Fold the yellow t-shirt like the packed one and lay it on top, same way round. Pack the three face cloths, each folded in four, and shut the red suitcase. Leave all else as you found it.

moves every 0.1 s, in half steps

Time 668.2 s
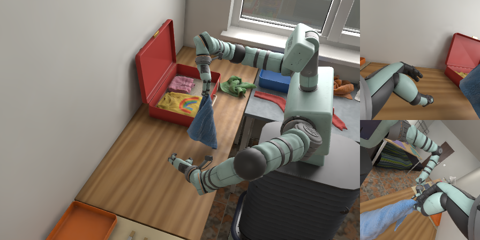C541 R533710533498598483504483402000t514538603i518545605m505541603e575707607 L513757486512549586598509482049t513491605i518430605m503430605e557679412

R513466500503486516500
R513474500503484516500
R511484501501484516500
R510490499501484516500
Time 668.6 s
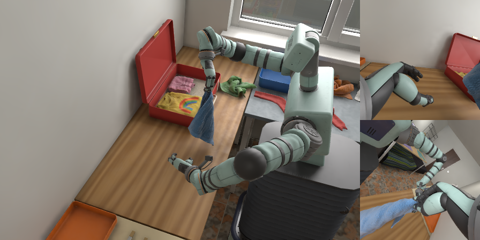C541 R535705533487598484517486403000t514538603i518545605m505541603e575705607 L513757486512549586598509482049t513491605i518430605m503430605e557679412

R510494499501482516500
R510496499499482517500
R511496501498482515500
R511496501500482515500
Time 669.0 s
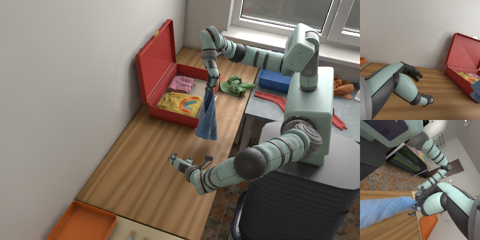C541 R536705532478596481532489406000t514538603i518545605m505541603e575706606 L513757486512549586598509482049t513491605i518430605m503430605e557680412

R510496499500482515500e497514490
R508496500500482515500
R508496500500482515500
R508498500498482515500
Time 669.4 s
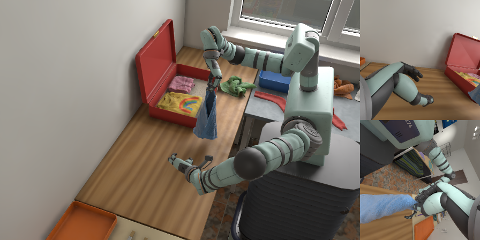C541 R537704532470593477546493411000t514538603i518545605m505541603e574708605 L513757486512549586598509482049t513491605i518430605m503430605e557679412

R509498502499482517500
R509498502501482516500
R508496500500482515500
R508496500498482515500
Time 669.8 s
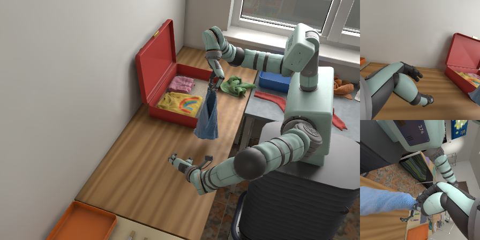C541 R538704531462588472558499418000t514538603i518545605m505541603e574710604 L513757486512549586598509482049t513491605i518430605m503430605e557679412

R506498500498482515500
R506498500500482515500
R506498500500482515500
R506498500500486513500
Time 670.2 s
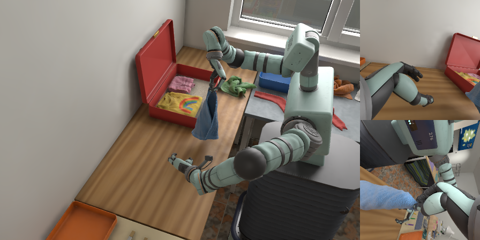C541 R539704531457584466568506427000t514538603i518545605m505541603e574712604 L513757486512549586598509482049t513491605i518430605m503430605e557679412

R504498501501490510500
hold
hold
hold
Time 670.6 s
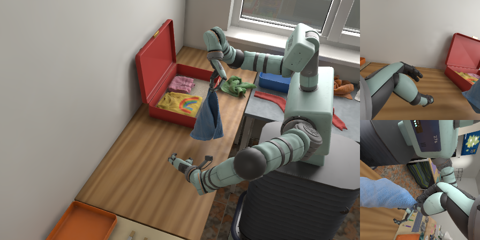C541 R539704531455582464571509430000t514538603i518545605m505541603e574712603 L513757486512549586598509482049t513491605i518430605m503430605e557679412

hold
hold
hold
hold
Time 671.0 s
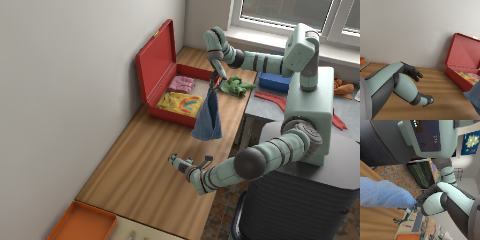C541 R539704531455582464571509430000t514538603i518545605m505541603e574712603 L513757486512549586598509482049t513491605i518430605m503430605e557679412

hold
hold
hold
hold
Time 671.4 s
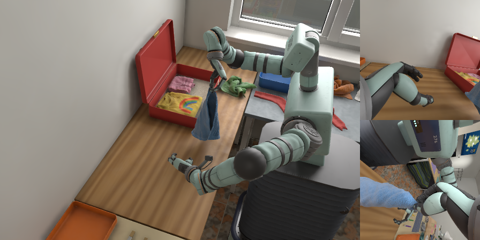C541 R539704531455582464571509430000t514538603i518545605m505541603e574712603 L513757486512549586598509482049t513491605i518430605m503430605e557679412

hold
hold
hold
hold
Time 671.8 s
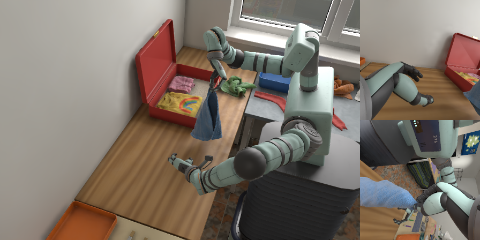C541 R539704531455582464571509430000t514538603i518545605m505541603e574712603 L513757486512549586598509482049t513491605i518430605m503430605e557679412

hold
hold
hold
hold
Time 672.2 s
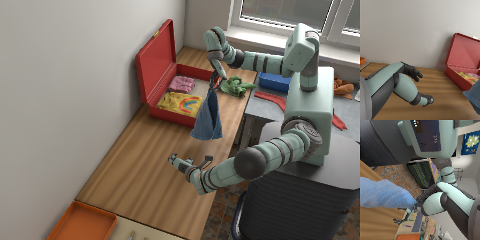C541 R539704531455582464571509430000t514538603i518545605m505541603e574712603 L513757486512549586598509482049t513491605i518430605m503430605e557679412

hold
hold
hold
hold
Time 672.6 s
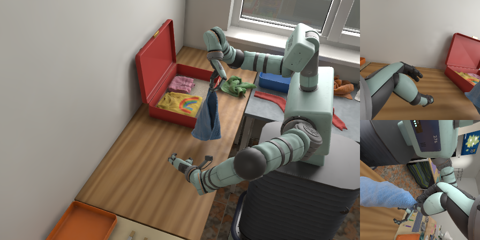C541 R539704531455582464571509430000t514538603i518545605m505541603e574712603 L513757486512549586598509482049t513491605i518430605m503430605e557679412

hold
hold
hold
hold
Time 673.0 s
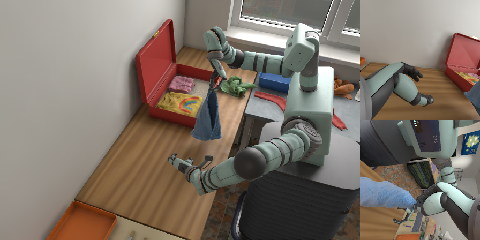C541 R539704531455582464571509430000t514538603i518545605m505541603e574712603 L513757486512549586598509482049t513491605i518430605m503430605e557679412

hold
hold
hold
hold
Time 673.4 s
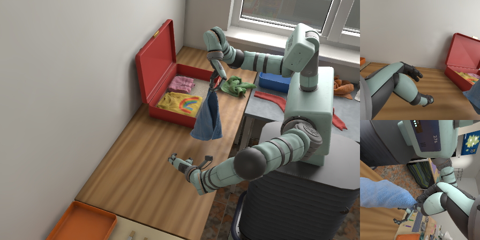C541 R539704531455582464571509430000t514538603i518545605m505541603e574712603 L513757486512549586598509482049t513491605i518430605m503430605e557679412

hold
hold
hold
hold
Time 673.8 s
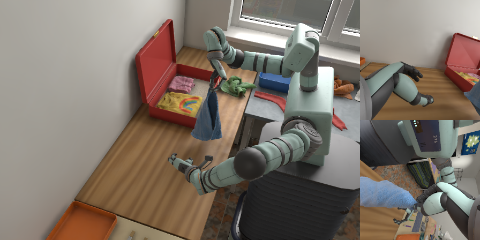C541 R539704531455582464571509430000t514538603i518545605m505541603e574712603 L513757486512549586598509482049t513491605i518430605m503430605e557679412

hold
hold
hold
hold
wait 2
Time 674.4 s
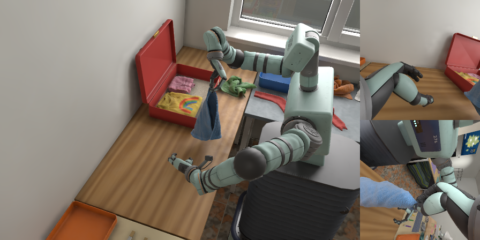C541 R539704531455582464571509430000t514538603i518545605m505541603e574712603 L513757486512549586598509482049t513491605i518430605m503430605e557679412

hold
hold
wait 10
L502496499
L496492493497498503500
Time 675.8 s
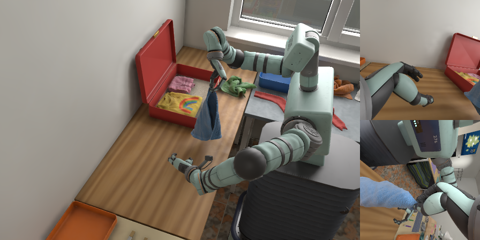C541 R539704531455582464571509430000t514538603i518545605m505541603e574712603 L513757486512549586598509482049t513491605i518430605m503430605e557679412

L487484477492494507500
L480476460486490510500
R504496501 L475472445483486512500
L475472437482484510500
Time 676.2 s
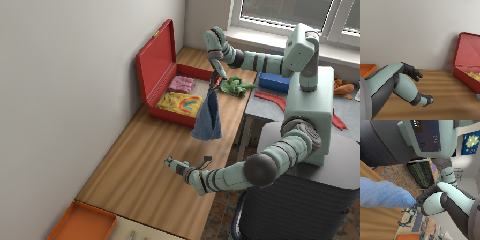C541 R539704531455582464571509430000t514538603i518545605m505541603e574712603 L508754477502558582598514488049t513491605i518430605m503430605e565679404

L480476435483482507500
L488486441485484500500e564550441
L497500455491488490500e555572448
L508516479498496480500e541590463
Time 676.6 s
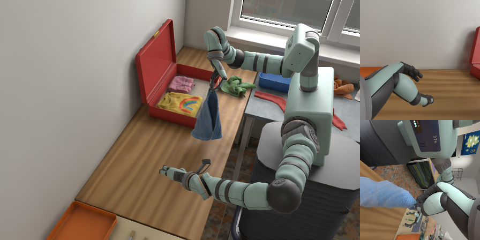C541 R539704531455582464571509430000t514538603i518545605m505541603e574712603 L504752464494566575599512498049t513491605i518430605m503430605e580690391

Re502500499 L521524513506508473500e526612475
L540522555514526471500e507624494
L553512586519540473500e488630514
L564496608523554479500e470624532
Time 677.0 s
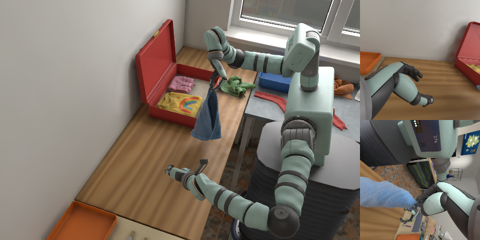C541 R539704531455582465571509430000t514538603i518545605m505541603e574712603 L512757474520557580598492481049t513491605i518430605m503430605e582716389

L568480615525562486500e458612546
L570468606525562494500e452592556
L566462587523556499500e456572555
L555466565518546503500e461552550
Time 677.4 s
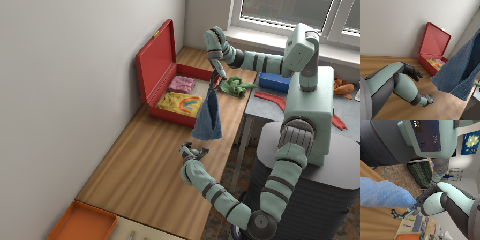C541 R539704531455582465571509430000t514538603i518545605m505541603e574712603 L528751497558540570578494438049t513491605i518430605m503430605e573737400

R504496501498500501500 L540474542514532504500e470534538
L521484521507518502500e484518522
L509492508e492506509
L502496501
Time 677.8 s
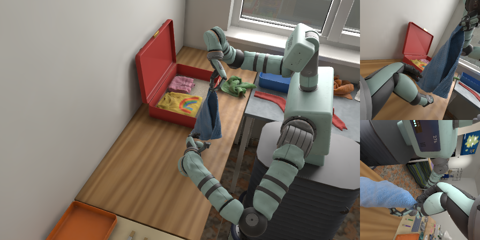C541 R539704531455582464571508430000t514538603i518545605m505541603e574712603 L533748503569537562567500426049t513491605i518430605m503430605e569741405

hold
hold
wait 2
L506496500t500499500i500501500m500501500
L509496503t500495500i500503500m500502500
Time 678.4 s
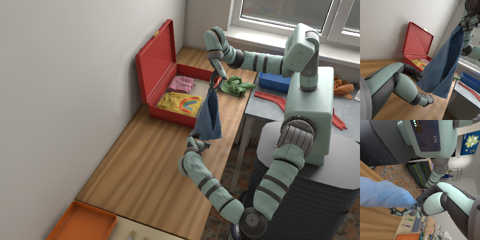C541 R539704531455582464571508430000t514538603i518545605m505541603e574712603 L534747503569537563568500426048t513491605i518430605m503430605e569741405

L512498507t500498500i500502500
L517500507t500495500i500503500m500502500
L517498509t501485498i499510499m501506499
L518498511501500502500t500496500i500505500m500505500
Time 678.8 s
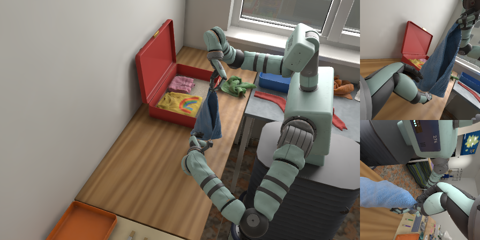C541 R539704531455582464571508430000t514538603i518545605m505541603e574712603 L537748505568538563568500426033t513482604i518437605m503435605e570741404

L521500513t500497500i500505500m500505500
L521500513t499500500i500503500m500504500
L521502515t499500500i500501500m500502500
L522502516t500492499i500505499m500502500
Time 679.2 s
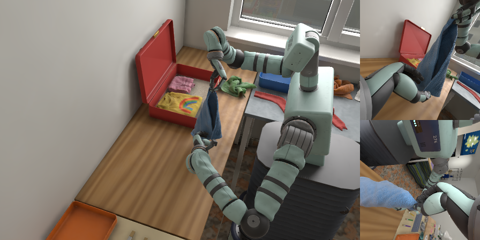C541 R539704531455582464571508430000t514538603i518545605m505541603e574712603 L541749507568538563568500426029t512481604i518440605m503439605e571742405

L522504518t500499500i500502500
L520508519t500498500
L517508516t501490498i500507499m500505499
L514504512t500499500i500501500m500504500
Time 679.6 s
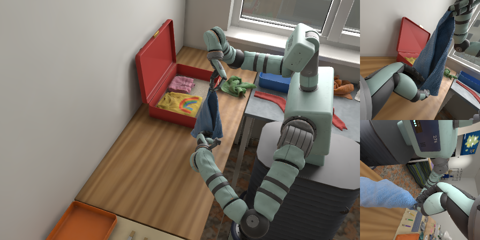C541 R539704531455582464571508430000t514538603i518545605m505541603e574712603 L545751511568538563568500426018t513475603i518445605m503442605e571744406

L511500507t501493498i500505499m500503499
Lt500505501i500498501m500500501
Li500498501m500500501
Lm500500501
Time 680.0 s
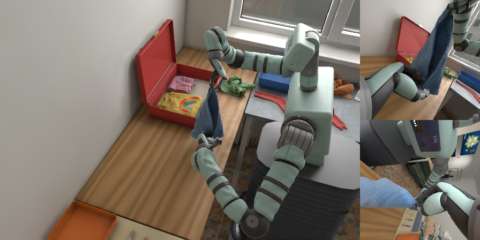C541 R539704531455582464571508430000t514538603i518545605m505541603e574712603 L545751512568538563568500426021t513477604i518444605m503443605e571744406

hold
hold
hold
hold
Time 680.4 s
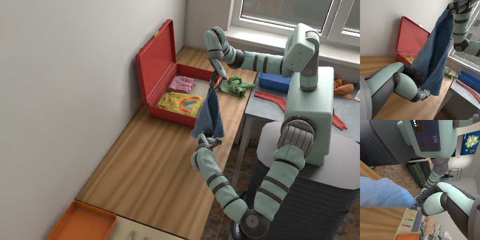C541 R539704531455582464571508430000t514538603i518545605m505541603e574712603 L545751512568538563568500426022t513478604i518444606m503443605e571744406

hold
hold
hold
hold
